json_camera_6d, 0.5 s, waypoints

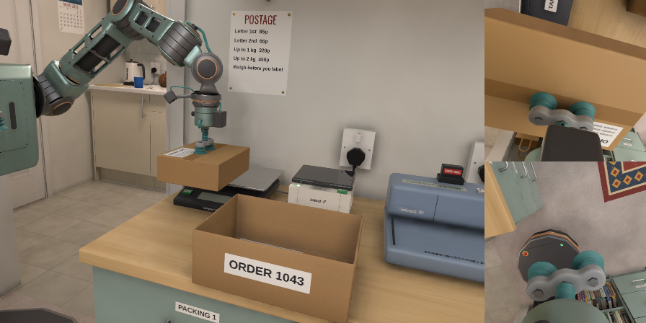R -366 -42 517, -5 97 25, -34 22 -91, 40. L -90 -26 887, -6 97 25, -35 22 -91, 0. Camera 367, 5 -97 -25
{"right": {"position": [-0.366, -0.042, 0.517], "rotation": [0.939, 0.135, -0.317, -0.341, 0.222, -0.914], "gripper": 0.040}, "left": {"position": [-0.090, -0.026, 0.887], "rotation": [0.934, 0.141, -0.327, -0.351, 0.219, -0.910], "gripper": 0.000}}

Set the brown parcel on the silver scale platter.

{"right": {"position": [-0.366, -0.042, 0.517], "rotation": [0.939, 0.135, -0.317, -0.341, 0.221, -0.914], "gripper": 0.040}, "left": {"position": [-0.029, -0.055, 1.035], "rotation": [0.934, 0.142, -0.327, -0.351, 0.220, -0.910], "gripper": 0.000}}
